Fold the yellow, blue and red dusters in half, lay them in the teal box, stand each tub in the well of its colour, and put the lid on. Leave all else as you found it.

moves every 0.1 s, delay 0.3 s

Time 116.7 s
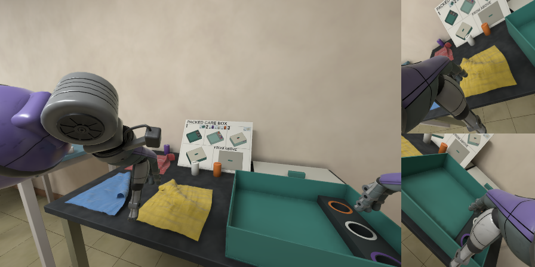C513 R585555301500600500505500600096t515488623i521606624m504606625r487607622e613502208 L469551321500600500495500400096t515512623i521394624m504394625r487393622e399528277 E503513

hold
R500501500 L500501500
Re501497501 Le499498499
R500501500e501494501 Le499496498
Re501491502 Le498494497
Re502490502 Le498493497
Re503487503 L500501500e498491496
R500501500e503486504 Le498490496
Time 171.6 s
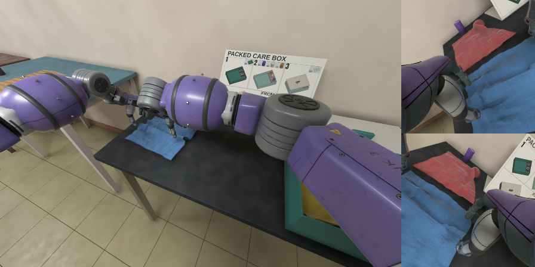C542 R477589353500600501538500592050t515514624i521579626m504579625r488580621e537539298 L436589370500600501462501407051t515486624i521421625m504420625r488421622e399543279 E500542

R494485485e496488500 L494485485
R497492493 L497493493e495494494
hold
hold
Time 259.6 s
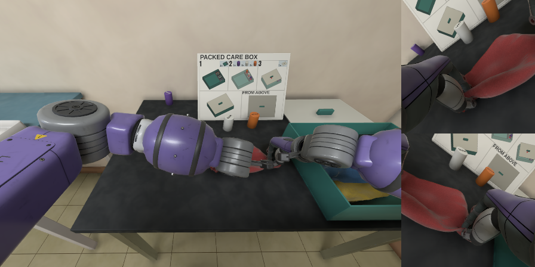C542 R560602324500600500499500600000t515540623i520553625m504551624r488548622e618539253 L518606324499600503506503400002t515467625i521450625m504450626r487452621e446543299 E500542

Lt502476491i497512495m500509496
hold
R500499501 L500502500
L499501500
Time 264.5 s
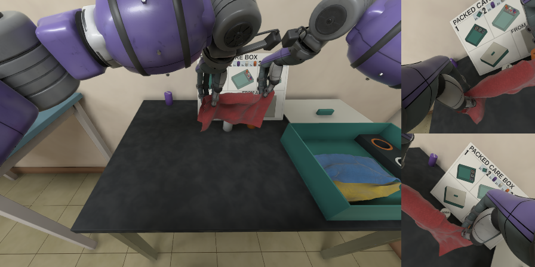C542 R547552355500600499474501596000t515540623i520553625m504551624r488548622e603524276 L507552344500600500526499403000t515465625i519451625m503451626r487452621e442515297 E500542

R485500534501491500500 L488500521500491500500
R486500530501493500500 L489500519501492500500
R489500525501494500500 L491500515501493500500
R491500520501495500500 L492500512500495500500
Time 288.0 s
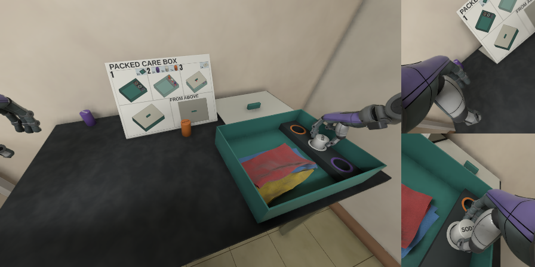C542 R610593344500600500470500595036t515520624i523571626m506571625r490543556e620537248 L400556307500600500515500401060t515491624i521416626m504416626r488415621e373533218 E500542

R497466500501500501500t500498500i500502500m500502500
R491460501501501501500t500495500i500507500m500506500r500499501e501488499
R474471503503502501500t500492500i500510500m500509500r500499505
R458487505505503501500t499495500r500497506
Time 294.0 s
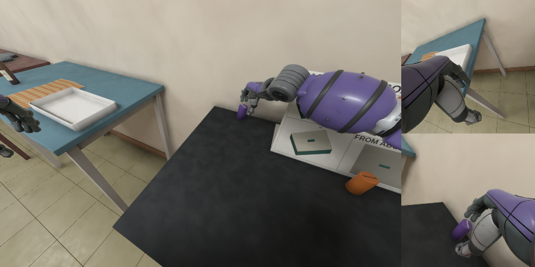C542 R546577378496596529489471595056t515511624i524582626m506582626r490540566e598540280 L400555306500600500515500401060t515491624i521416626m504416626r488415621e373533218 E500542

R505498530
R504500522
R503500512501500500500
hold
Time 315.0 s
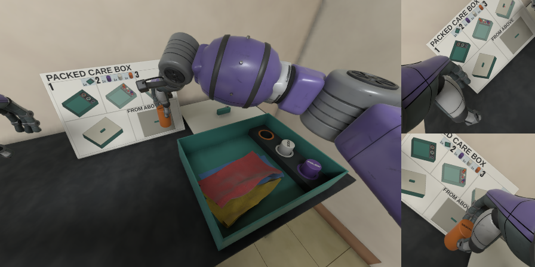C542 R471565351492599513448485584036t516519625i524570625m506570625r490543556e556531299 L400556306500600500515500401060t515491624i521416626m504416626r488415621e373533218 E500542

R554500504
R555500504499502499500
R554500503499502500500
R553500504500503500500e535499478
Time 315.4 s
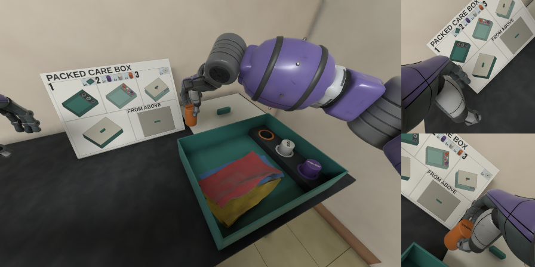C542 R494565353492599513451485586036t516519625i524570625m506570625r490543556e576532294 L400556307500600500515500401060t515491624i521416626m504416626r488415621e373533218 E500542

R553499504500503500500
R555499504500503500500
R555500504
R555500504499502499500
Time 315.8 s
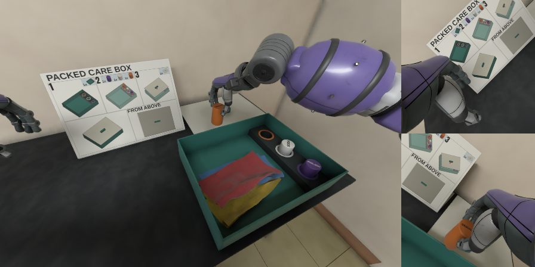C542 R517565354493599513454485587036t516519625i524570625m506570625r490543556e592533285 L400556307500600500515500401060t515491624i521416626m504416626r488415621e373533218 E500542

R553500504499503499500e521497478
R553500504500503500500e520497477
R553503503500503500500
R551508504
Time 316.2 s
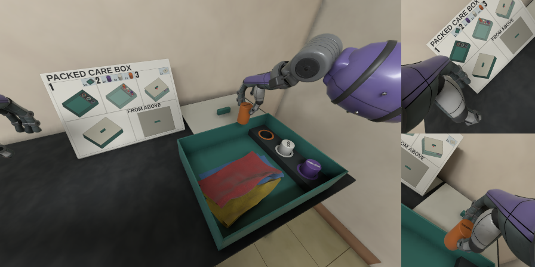C542 R541565356493599513457486589036t516519625i524570625m506570625r490543556e604534275 L400556307500600500515500401060t515491624i521416626m504416626r488415621e373533218 E500542

R539518503500501500500
R521530501500501500500
R507534500
R501530500
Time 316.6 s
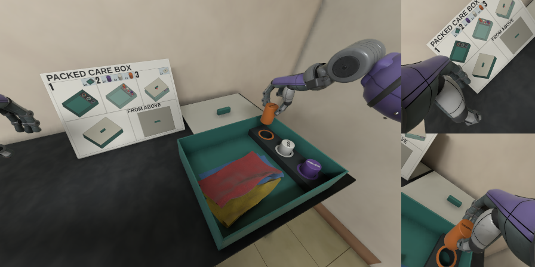C542 R563568357493599513460485590036t516519625i524570625m506570625r490543556e611534266 L400556307500600500515500401060t515491624i521416626m504416626r488415621e373533218 E500542

R500518500
R500508500
hold
hold
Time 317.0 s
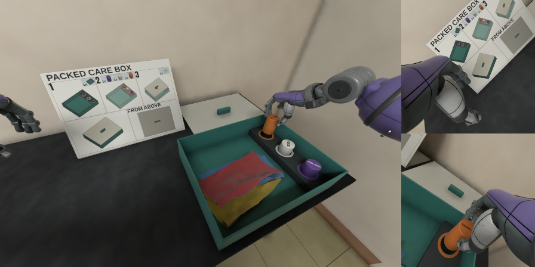C542 R566581357494599513460486591036t516519625i524570625m506570625r490543556e613538263 L400556306500600500515500401060t515491624i521416626m504416626r488415621e373533218 E500542

R500503501
R501506503
R501509502
R500510501
R500510500e500500500
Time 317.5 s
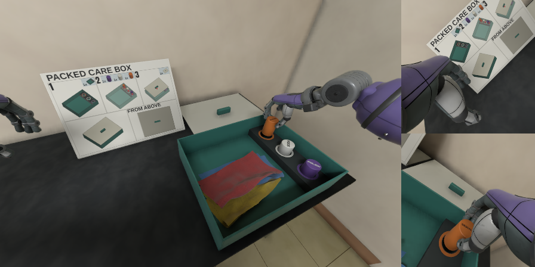C542 R566582358494599513460485591036t516519625i524570625m506570625r490543556e613539263 L400556307500600500515500401060t515491624i521416626m504416626r488415621e373533218 E500542

R500511500
R500511500
R499511500
R500511500
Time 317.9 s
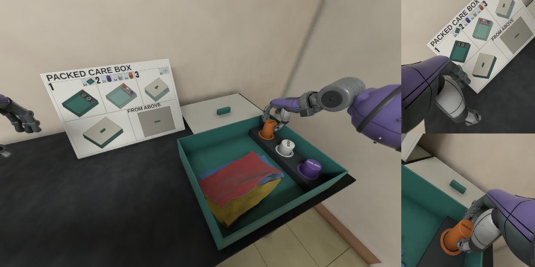C542 R566586358494599513460485591036t516519625i524570625m506570625r490543556e612540263 L400556307500600500515500401060t515491624i521416626m504416626r488415621e373533218 E500542

R500509500
R500506500
hold
hold
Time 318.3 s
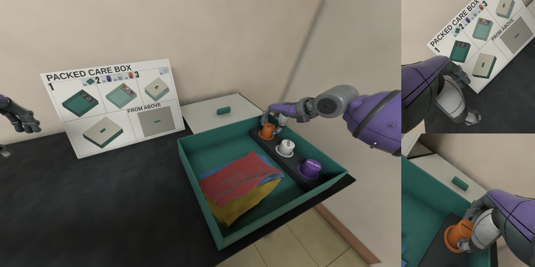C542 R566591358494599513460486591036t516519625i524570625m506570625r490543556e612542264 L400556307500600500515500401060t515491624i521416626m504416626r488415621e373533218 E500542

R500500500t501512498i499494499m500495498
R500497500t500504500i500498500m500498500
R500489500t500499500i500501500m500501500
R500477500t500499500i500501500m500501500
R501465500501499499500t500499500i500502500m500502500
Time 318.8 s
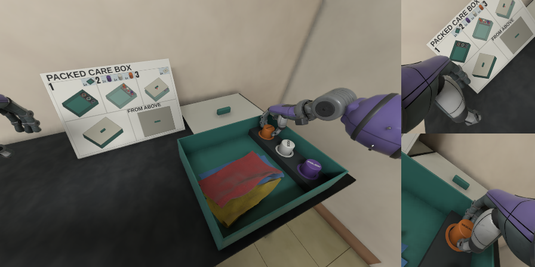C542 R566593358494599513460485591036t516519625i524570625m506570625r490543556e612542264 L400556307500600500515500401060t515491624i521416626m504416626r488415621e373533218 E500542

R502459500501497499500t500498500i500502500m500502500
R503470501503491497500t500495500i500507500m500507500r500499503
R505487501504486495500t500490500i500512500m500512500r500498506
R507498501505485494500t500486500i500516500m500516500r500497507
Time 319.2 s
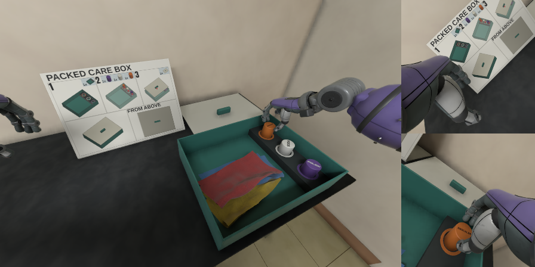C542 R567584358494599514460485590040t516517625i524572626m506572625r490543556e612539263 L400556307500600500515500401060t515491624i521416626m504416626r488415621e373533218 E500542

R507501501505485494500t500484500i499517500m500517500r500499506e501498499
R507501501505484494500t500485500i499516500m500516500r500500504
R507500501505483494500r500500503
R507501501505484494500
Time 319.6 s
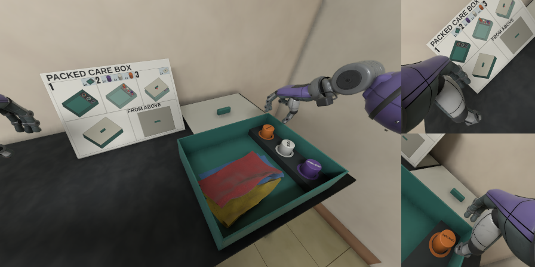C542 R568576359497598517446484583057t515510625i524582626m506582626r490541560e613538263 L400556307500600500515500401060t515491624i521416626m504416626r488415621e373533218 E500542

R507502501505484494500
R507502501505484494500
R507501501506484494500
R507501501506484494500
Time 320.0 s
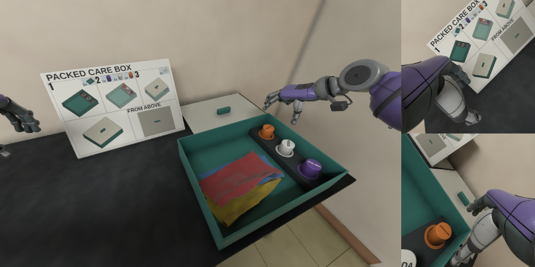C542 R572576360501597526425484564092t515493624i523601626m506600626r490540566e613538263 L400555306500600500515500401060t515491624i521416626m504416626r488415621e373533218 E500542

R507501501505484494500
R507501502505484494500
R507501501505484493500
R507501501505484494500
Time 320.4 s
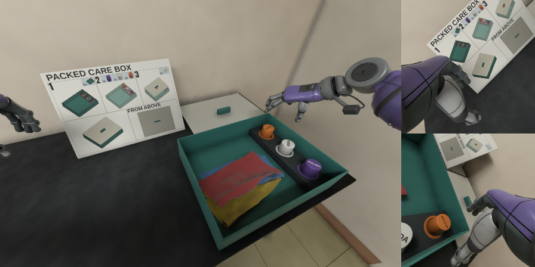C542 R575576360502594534411486543093t515493624i523601626m506600626r490540566e612539265 L400555306500600500515500401060t515491624i521416626m504416626r488415621e373533218 E500542

R508501501505485494500
R507501501505486494500
R506501501504488495500
R504501501503491496500e497496504
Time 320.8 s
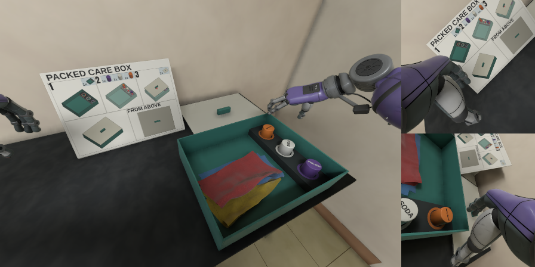C542 R578576361501591541402492520093t515493624i523601626m506600626r490540566e610540267 L400555306500600500515500401060t515491624i521416626m504416626r488415621e373533218 E500542

R503500501502493497500
R502500500501496499500
hold
hold
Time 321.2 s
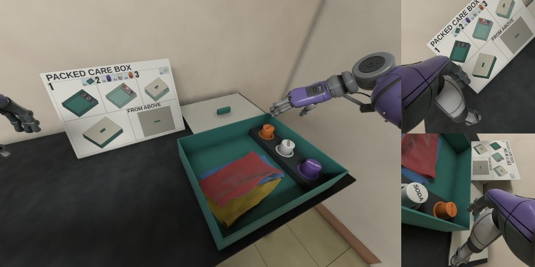C542 R580577362500588547400499502093t515493624i523601626m506600626r490540566e608540270 L400556307500600500515500401060t515491624i521416626m504416626r488415621e373533218 E500542

hold
B502499504
B506494516
B513488532
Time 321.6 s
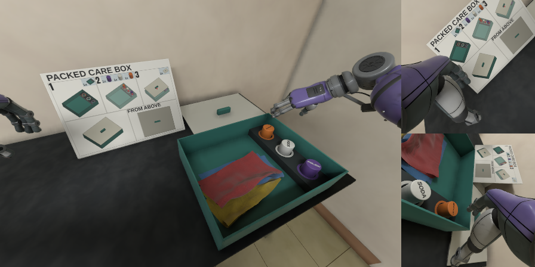C542 R581577362499588548400500498093t515493624i523601626m506600626r490540566e608540270 L400556307500600500515500401060t515491624i521416626m504416626r488415621e373533218 E500542

B519482548
R501502502 B524478559
B528475566
B530474570
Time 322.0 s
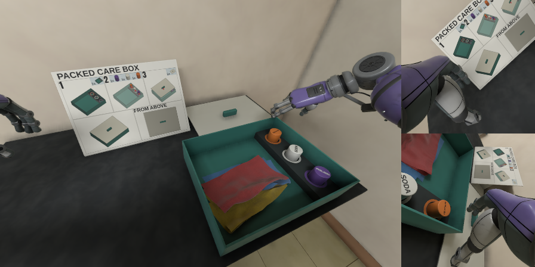C542 R581577362499588548400500498093t515493624i523601626m506600626r490540566e608540268 L400556307500600500515500401060t515491624i521416626m504416626r488415621e372533220 E500542

B528476567
B525478561
B520482548
B514487535
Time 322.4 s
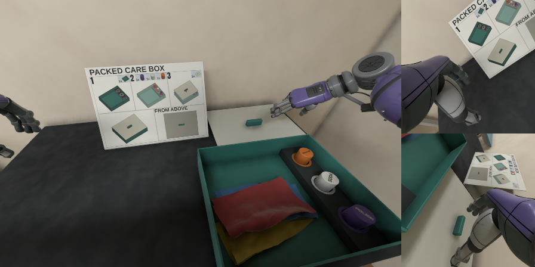C542 R581577362499588548400500498093t515493624i523601626m506600626r490540566e608540266 L400556307500600500515500401060t515491624i521416626m504416626r488415621e371533220 E500542

B507493519
hold
hold
hold
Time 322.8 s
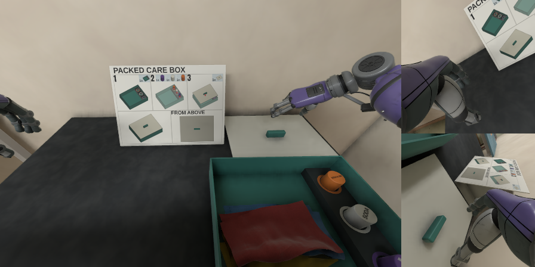C542 R581577362499588548400500498093t515493624i523601626m506600626r490540566e607540269 L400556306500600500515500401060t515491624i521416626m504416626r488415621e372533218 E500542

hold
hold
hold
R500501499
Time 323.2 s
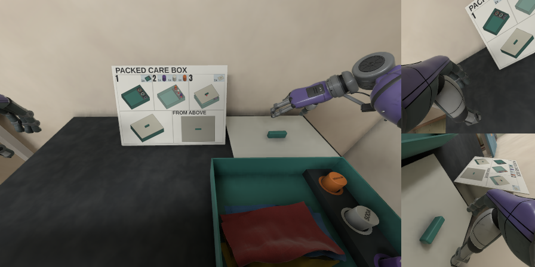C542 R581577362499588548400500498093t515493624i523601626m506600626r490540566e608540270 L400556307500600500515500401060t515491624i521416626m504416626r488415621e373533218 E500542

R499511498
R497522497
R496531497
R496534497
R497535497
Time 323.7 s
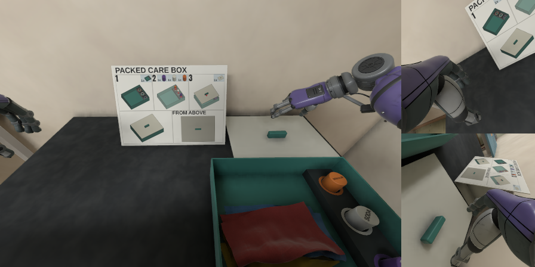C542 R581579361499588548400500498093t515493624i523601626m506600626r490540566e608541270 L400556307500600500515500401060t515491624i521416626m504416626r488415621e373533218 E500542

R498534498
R500529499
R500521500
R500510500
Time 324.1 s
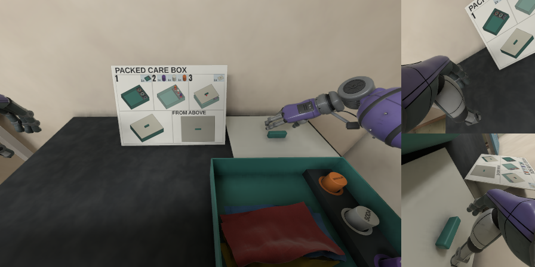C542 R579593360499588548400500498093t515493624i523601626m506600626r490540566e608547268 L400556307500600500515500401060t515491624i521416626m504416626r488415621e373533218 E500542

hold
R500500500
Re501496500
hold
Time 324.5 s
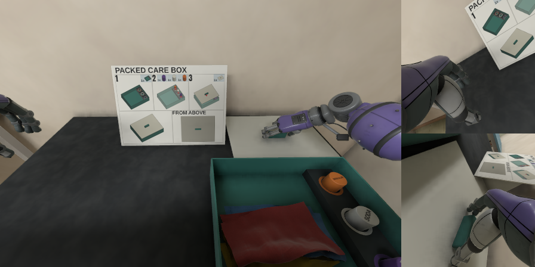C542 R579602360499588548400500498093t515493624i523601626m506600626r490540566e606551268 L400556307500600500515500401060t515491624i521416626m504416626r488415621e373533218 E500542

hold
Rt500502500i500498500m500498500
Rt500505500i500496500m500496500
hold
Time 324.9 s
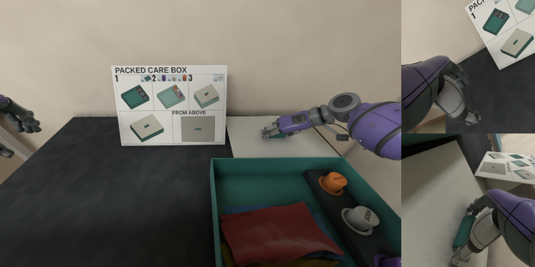C542 R579602360499588548400500498093t515493624i523601626m506600626r490540566e607550268 L400556307500600500515500401060t515491624i521416626m504416626r488415621e373533218 E500542

Rt500504500i500497500m500496500
Rt500504500i500497500m500496500
Rt500504500i500497500m500496500
Rt500504500i500497500m500496500
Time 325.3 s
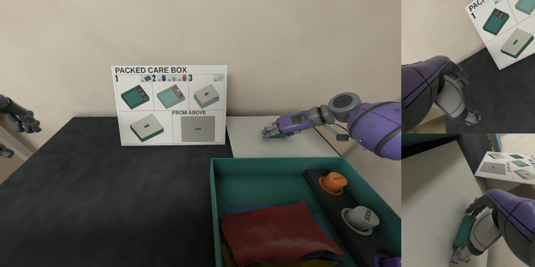C542 R579602360499588548400500498084t515498625i523597626m506597626r490540566e607550268 L400556307500600500515500401060t515491624i521416626m504416626r488415621e373533218 E500542

Rt499504500i500497500m500495500
Rt499504500m500495500
Rt500499500i500497500m500495500
Rm500500499
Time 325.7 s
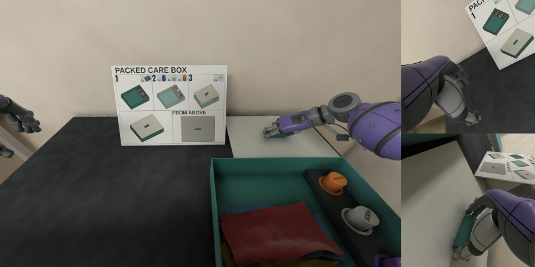C542 R579602360499588548400500498075t515502625i523593626m506591626r490540566e607550268 L400556307500600500515500401060t515491624i521416626m504416626r488415621e373533218 E500542

Ri501497500
Ri501497500m500501500
hold
Rt500504500i499500500m500497500
Rt500513500i499496500m500493499r500501498
Rt500520500i499492500m500490499r500500497
Rt501520500i500491500m500490499r500500497
Rt501521499i500489500m500488499r500500497
Rt501520499r500500497
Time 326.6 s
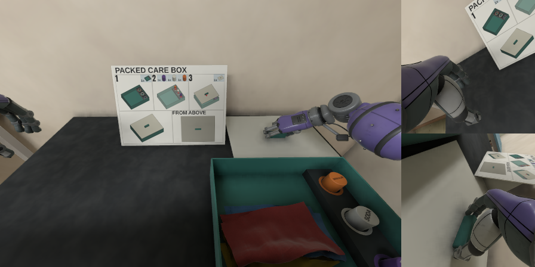C542 R579602360499588548400500498070t515504625i523588626m506588625r490541565e607550268 L400556307500600500515500401060t515491624i521416626m504416626r488415621e373533218 E500542

Rr500500497
Rr500500497
hold
R500499500r500501497
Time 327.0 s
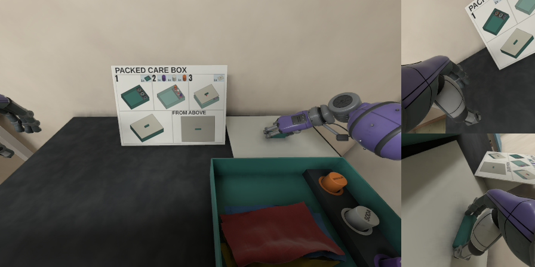C542 R579602360499588548400500498068t515504625i524588626m507588625r490540561e607550268 L400556307500600500515500401060t515491624i521416626m504416626r488415621e373533218 E500542

R501492499
R501483499
R502470499r500501499
R503462498
R503456496t497521499r500502499
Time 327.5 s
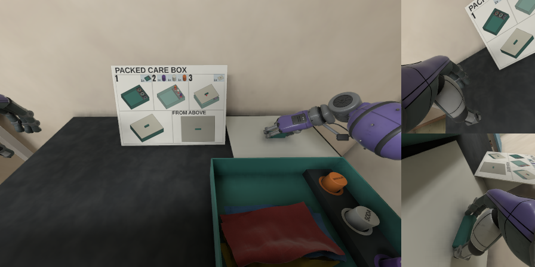C542 R579602360499588548400500498068t516504625i524588626m507588625r490541557e607549268 L400556306500600500515500401060t515491624i521416626m504416626r488415621e373533218 E500542

R503455496
R503457494
R503460490e507484495
R502471479e514486482
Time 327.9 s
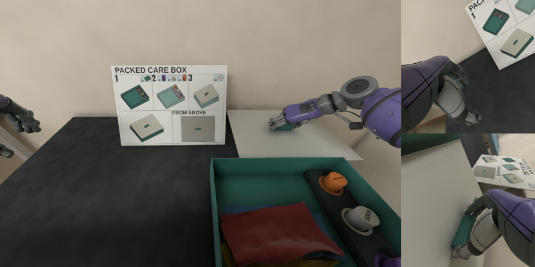C542 R580588359499588548400500498068t518504625i524588626m507587626r490543556e609544267 L400556306500600500515500401060t515491624i521416626m504416626r488415621e373533218 E500542

R501483467e519491472
R501493460e520496465
R500495459t497521498e518495464
R500498459500499500500e517491461
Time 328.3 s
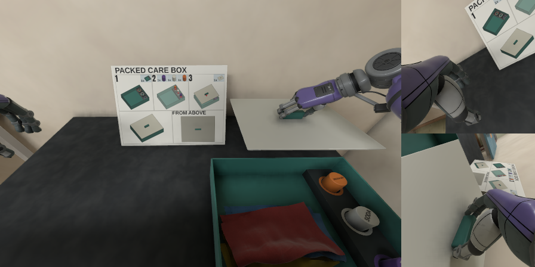C542 R581573354499588548400500498068t517504625i524587626m507587626r490544555e613538263 L400556307500600500515500401060t515491624i521416626m504416626r488415621e373533218 E500542

R499498460
R493494462500498500500
R485490465500497501500
R476486473499495501500
